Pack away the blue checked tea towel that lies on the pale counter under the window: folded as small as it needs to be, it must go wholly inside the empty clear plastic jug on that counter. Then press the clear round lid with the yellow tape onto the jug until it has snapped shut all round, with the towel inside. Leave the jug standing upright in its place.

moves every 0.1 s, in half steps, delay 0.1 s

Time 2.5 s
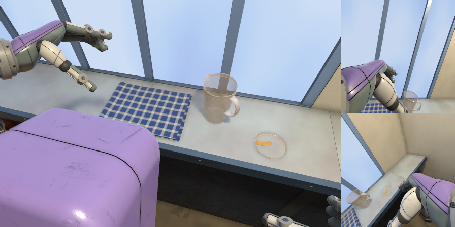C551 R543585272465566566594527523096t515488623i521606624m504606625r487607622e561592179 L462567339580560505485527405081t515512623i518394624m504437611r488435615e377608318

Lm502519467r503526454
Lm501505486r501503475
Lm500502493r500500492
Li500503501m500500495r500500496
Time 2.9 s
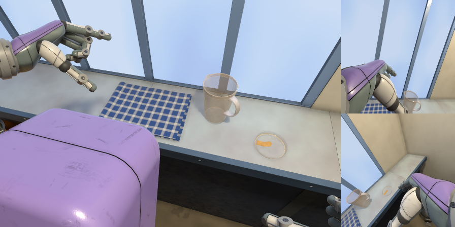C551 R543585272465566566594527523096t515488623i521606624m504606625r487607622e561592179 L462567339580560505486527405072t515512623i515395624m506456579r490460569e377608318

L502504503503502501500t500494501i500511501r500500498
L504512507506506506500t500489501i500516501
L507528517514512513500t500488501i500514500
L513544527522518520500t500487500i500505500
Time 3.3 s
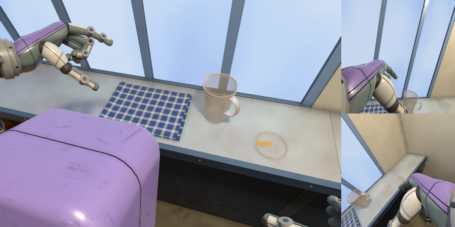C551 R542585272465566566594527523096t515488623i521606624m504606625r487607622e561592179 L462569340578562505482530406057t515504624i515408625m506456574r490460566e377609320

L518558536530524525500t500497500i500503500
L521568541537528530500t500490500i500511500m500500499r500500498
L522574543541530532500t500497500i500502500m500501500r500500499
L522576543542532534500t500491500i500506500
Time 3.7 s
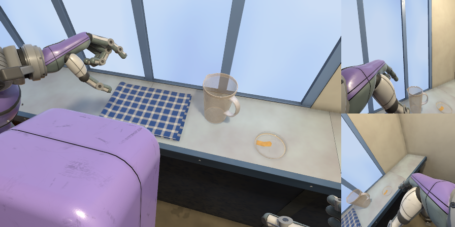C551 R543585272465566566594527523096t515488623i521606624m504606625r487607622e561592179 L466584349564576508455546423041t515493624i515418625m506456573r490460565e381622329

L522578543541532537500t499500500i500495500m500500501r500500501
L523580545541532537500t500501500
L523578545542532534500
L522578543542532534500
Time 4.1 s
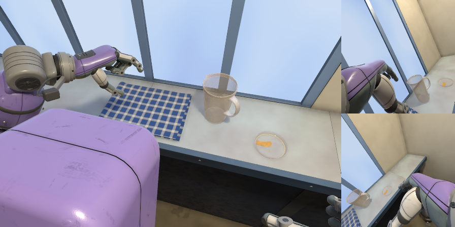C551 R543585272465566566594527523096t515488623i521606624m504606625r487607622e561592179 L470601358547586519428550452043t515493624i515414625m506456574r490460566e381628329

L521578541542532534500
L521578541541530532500
L522580543542532534500
L521580541540532535500
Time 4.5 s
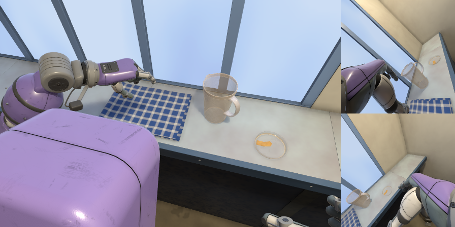C551 R543585272465566566594527523096t515488623i521606624m504606625r487607622e561592179 L474617368532587536410540484043t515493624i515413625m506456574r490460566e381630329

L521582541540532535500e509502511
L519580542541532532500e508500510
L518578540542532534500e506498510
L517572534541530532500e510496513
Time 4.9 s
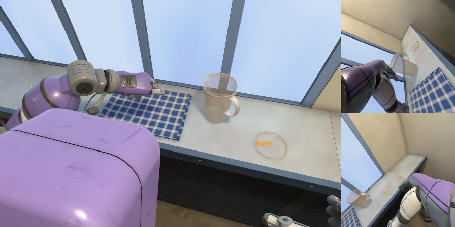C551 R543585272465566566594527523096t515488623i521606624m504606625r487607622e561592179 L477632376523582552403520512043t515493624i515413625m506456574r490460566e382630330

L517570534532524525500
L513570536518514515500
L511568535
L510568534
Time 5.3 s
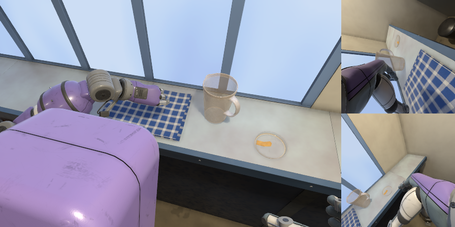C551 R543585272465566566594527523096t515488623i521606624m504606625r487607622e561592179 L480647384519574564404501528043t515493624i515413625m506456574r490460566e384629332

L508558527500500500500
L505540518e505508504
L502522508e504508503
hold
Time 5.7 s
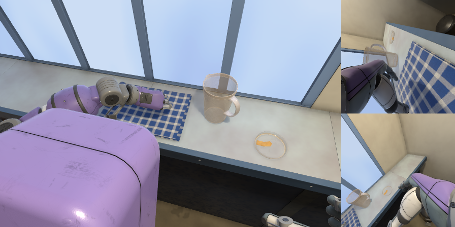C551 R543586272465566566594527523096t515488623i521606624m504606625r487607622e561592179 L482658389519575564404501528043t515493624i515413625m506456574r490460566e385629334

hold
hold
L501500502
L501506502
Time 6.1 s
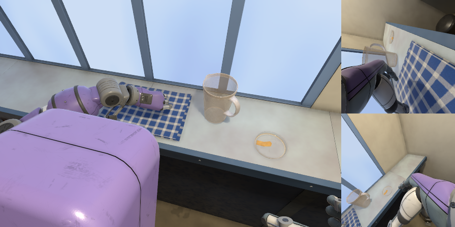C551 R542585272465566566594527523096t515488623i521606624m504606625r487607622e561592179 L482658389519574564404501528043t515493624i515413625m506456574r490460566e385629334

L500516500
L500526500
L500532500
L500534500
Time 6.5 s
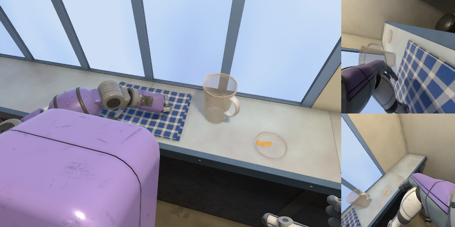C551 R542585272465566566594527523096t515488623i521606624m504606625r487607622e561592179 L482662389519574564404501528043t515493624i515413625m506456574r490460566e385629334

L499532498
L499526498
L500518500
L498512501
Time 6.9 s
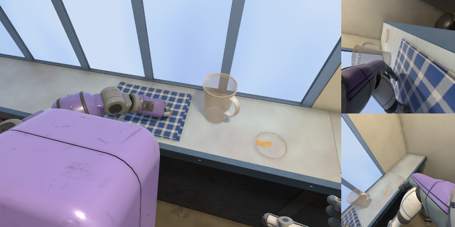C551 R542585272465566566594527523096t515488623i521606624m504606625r487607622e561592179 L482667389519574564404501528043t513493624i515413625m506456574r490460566e385629333

hold
L499510503
Lt504500501
Lt503497500i500504500
L499506503t503495500i501506500
L497504504t503496500
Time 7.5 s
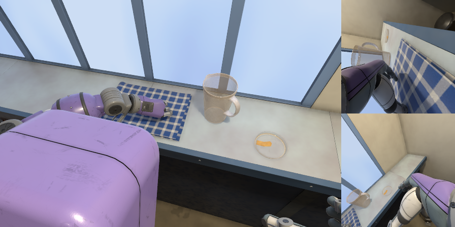C551 R543585272465566566594527523096t515488623i521606624m504606625r487607622e561592179 L482668389519574564404501528042t512492624i514415625m506456574r490460566e385629333

L495504503t503495500i501506500
L495504503i501506500
L495504503t502495500
L495504503i501505501
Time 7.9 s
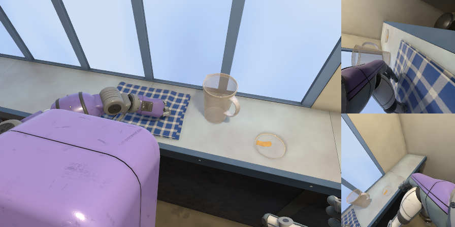C551 R543585272465566566594527523096t515488623i521606624m504606625r487607622e561592179 L481667389519574564404501528036t513489624i514419625m506456574r490460566e384629333

Lt502496501i501505501
L497504502t502496500
L495506503i501505500
L495506503t502496500i501506500
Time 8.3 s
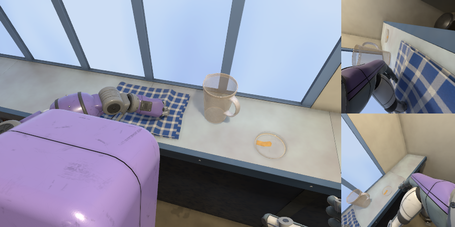C551 R543585272465566566594527523096t515488623i521606624m504606625r487607622e561592179 L480667390519574564404501528032t513486624i514421626m506456574r490460566e384629332

L495506503t502496500
L495506503t502496500
L492506502t502495500i501507499
Le498508497
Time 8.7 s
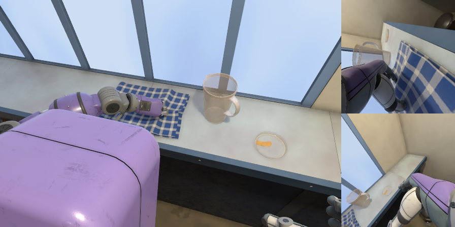C551 R543585272465566566594527523096t515488623i521606624m504606625r487607622e561592179 L480667390520574564404501528030t513484624i514422626m506456574r490460566e383629332

L495506503t502496500
L495506503t502496500
L494506501
L495506503t502496500
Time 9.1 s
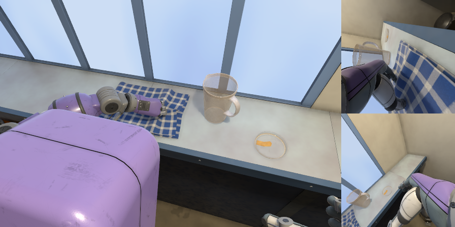C551 R543585272465566566594527523096t515488623i521606624m504606625r487607622e561592179 L479667390519574564404501528025t513480624i515425625m506456574r490460566e383630331

L495506503t502496500i501500500
L495506503
L494504501t502496500
L495504503i501500500
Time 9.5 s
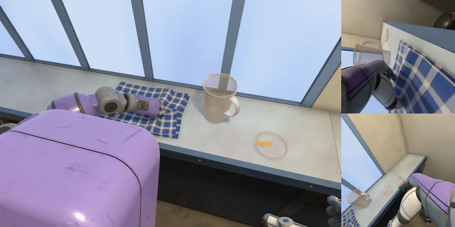C551 R543585272465566566594527523096t515488623i521606624m504606625r487607622e561592179 L477667390519574564404501528022t513477624i515423625m506456574r490460566e383630330

L495504503t501497500
L494504501t501497500
L494502501i500500501
L495502503t502497500
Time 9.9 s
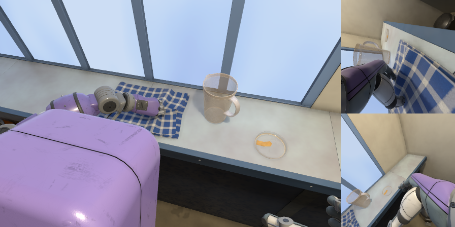C551 R543585272465566566594527523096t515488623i521606624m504606625r487607622e561592179 L477667391519574564404501528020t513474624i515421625m506456574r490460566e382630330

L495502503
L495502503i500501499
L495500503t501498500
hold
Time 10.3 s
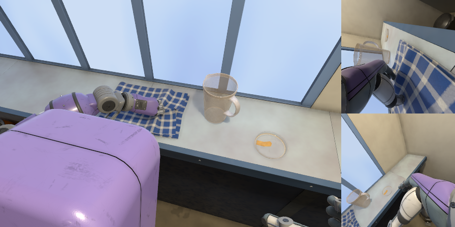C551 R543585272465566566594527523096t515488623i521606624m504606625r487607622e561592179 L476667391519574564404501528018t514471624i514420626m506456574r490460566e382630330

L497500502
Lt501499501
Lt501499501
Lt501498500
Lt501497500
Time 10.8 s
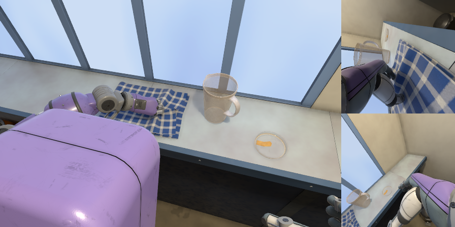C551 R542585272465566566594527523096t515488623i521606624m504606625r487607622e561592179 L475667391519574564404501528015t514469624i515421625m506456574r490460566e382630329

Lt501496500
hold
Lt500496500
Lt500496500
Lt501496500
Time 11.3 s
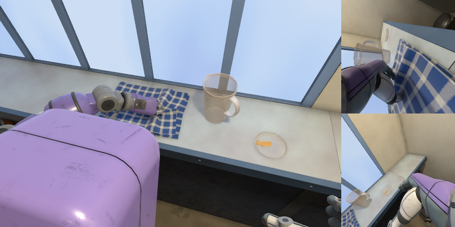C551 R542585272465566566594527523096t515488623i521606624m504606625r487607622e561592179 L475667391519574564404501528011t514465625i515421625m506456574r490460566e382630329

Lt501495500
Lt501495500
Lt501495499
Lt501493499
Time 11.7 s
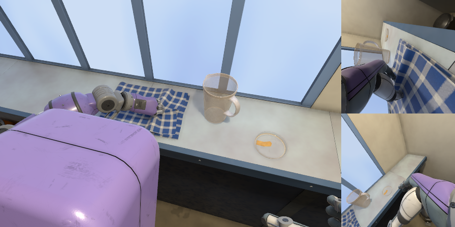C551 R542585272465566566594527523096t515488623i521606624m504606625r487607622e561592179 L475667391519574564404501528008t514462625i515421625m506456574r490460566e382630329

Lt501493499
hold
hold
Lt501497500
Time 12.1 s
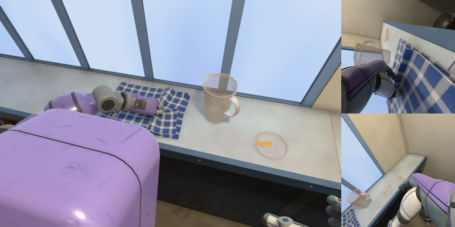C551 R542585272465566566594527523096t515488623i521606624m504606625r487607622e561592179 L475667391519574564404501528003t514456624i515421625m506456574r490460566e382630329

hold
Lt501497500
Lt501494497i501508500m500500499
L500502500t503480492i503522497m500500497r500500497
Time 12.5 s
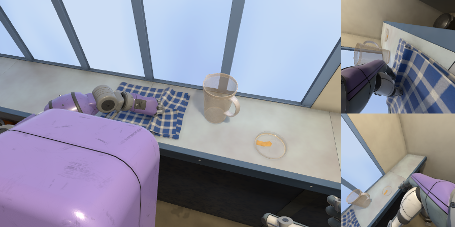C551 R542585272465566566594527523096t515488623i521606624m504606625r487607622e561592179 L475667391519574564404501528002t514455625i515421625m506456574r490460566e382630329

L500504500t504470486i504532492
L500508500t505472486i504529491m500500497r500500497
Lt505474487i503525491m500500497r500500497
Li503526491m500500497r500500497
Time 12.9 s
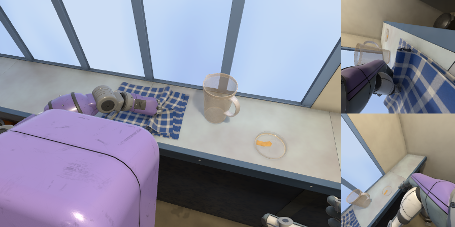C551 R542585272465566566594527523096t515488623i521606624m504606625r487607622e561592179 L475667391520574564404501528000t513448622i516432624m506456571r490460563e382630329

Lt506474487m500500497
Lt506474486m500500497r500500497
hold
Lm500500497r500499497
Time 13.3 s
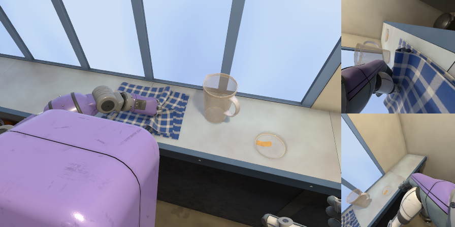C551 R542585272465566566594527523096t515488623i521606624m504606625r487607622e561592179 L475667391520574564404501528000t513447622i516431625m506454570r490460559e382630329

Lt501503500i503506501
Lt501505500i504511498
Lt501506500i504512497
Lt501505500i503513497
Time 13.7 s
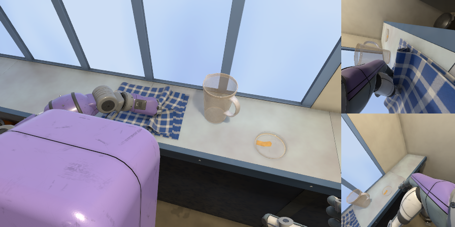C551 R543585272465566566594527523096t515488623i521606624m504606625r487607622e561592179 L476667391520574564404501528000t513452623i518434625m506454567r490459557e382630329

Li502511497
Li502510497
Li501511496
hold
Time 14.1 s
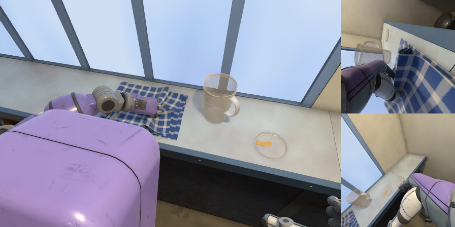C551 R543585272465566566594527523096t515488623i521606624m504606625r487607622e561592179 L476667391520574564404502528000t513459624i520441623m506454567r490459557e382630329

Li501510497
hold
Li500510497
Li499510497
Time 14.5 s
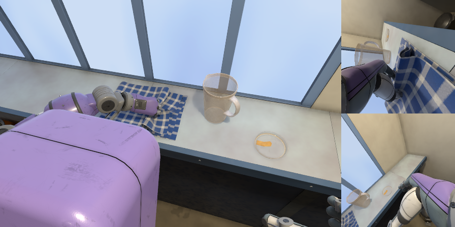C551 R543585272465566566594527523096t515488623i521606624m504606625r487607622e561592179 L476667391520574564404502528000t512460624i521444623m506454567r490459557e382630329

Li499510496
Li499511495
hold
Li500511495
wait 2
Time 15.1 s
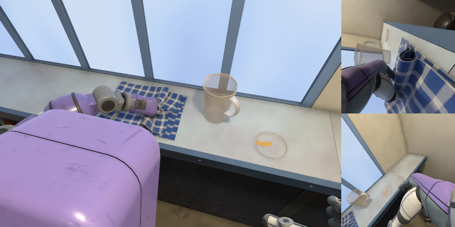C551 R543585272465566566594527523096t515488623i521606624m504606625r487607622e561592179 L476667391520574564404501528000t511461624i520446622m506454567r490459557e382630329

hold
hold
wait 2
L497502502
L496494500
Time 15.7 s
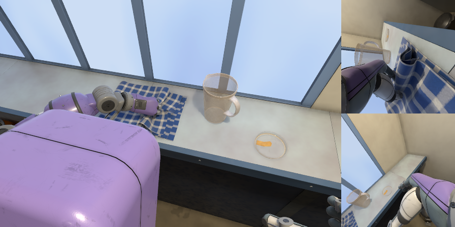C551 R543585272465566566594527523096t515488623i521606624m504606625r487607622e561592179 L476667391520574564404501528000t511462625i522448622m506454567r490459557e382630329

L494484501
L492472502
L484460504
L473450508e495506491
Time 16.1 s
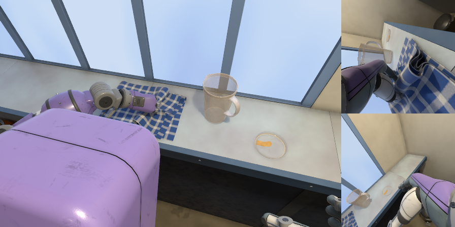C551 R542585272465566566594527523096t515488623i521606624m504606625r487607622e561592179 L474662391519574564404501528000t512462625i522449621m506454567r490459557e381629329

L461444513e493510488
L451444516
L442456519
L434472521
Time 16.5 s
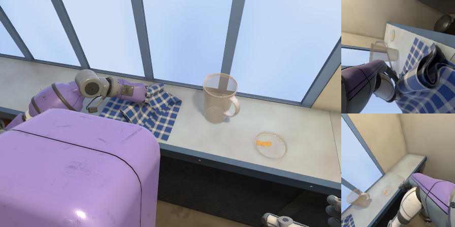C551 R543585272465566566594527523096t515488623i521606624m504606625r487607622e561592179 L465651394519574564404501528000t511462625i522450621m506454567r490459557e380631326

L426490523
L424502524
L424510524
L427514525
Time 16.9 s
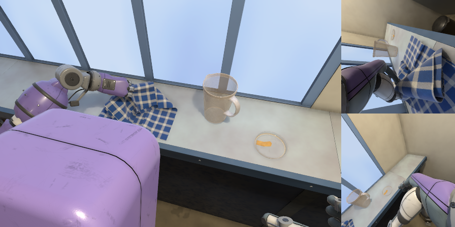C551 R542585272465566566594527523096t515488623i521606624m504606625r487607622e561592179 L450649399520574564404501528000t511462625i522450621m506454567r490459557e377633321

L434520521
L439528518e498522488
L449536515
L456540515
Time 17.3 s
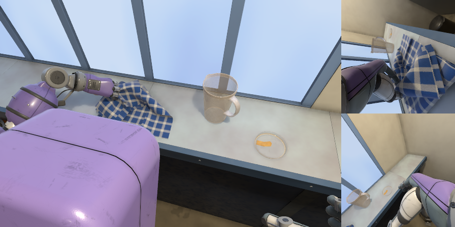C551 R542585272465566566594527523096t515488623i521606624m504606625r487607622e561592179 L435655403520574564404501528000t511462625i522450621m506454567r490459557e376637318

L466534510
L478522505
L490512503
hold
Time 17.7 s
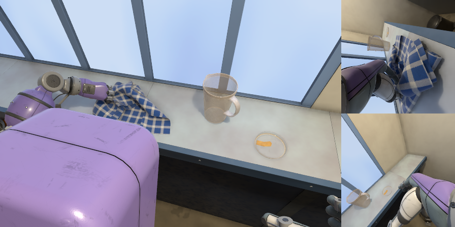C551 R543585272465566566594527523096t515488623i521606624m504606625r487607622e561592179 L430660405520574564404501528000t511462625i522450621m506454567r490459557e376639316

hold
hold
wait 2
Lt504507500i496494503m500501505r500501509
L500498500t505514499i491479504
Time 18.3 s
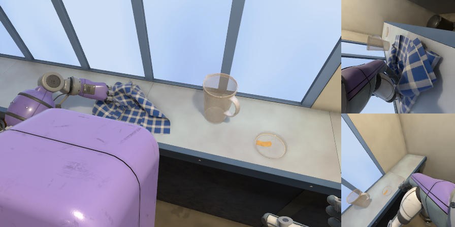C551 R543585272465566566594527523096t515488623i521606624m504606625r487607622e561592179 L430660405519574564404501528000t511462625i522450621m506454567r490459557e376639316

Lt506522498i491470504m500501505
Lt502522499i493473501m500501504
Lt499515500i499485500m500500501
Li501495500m500501501
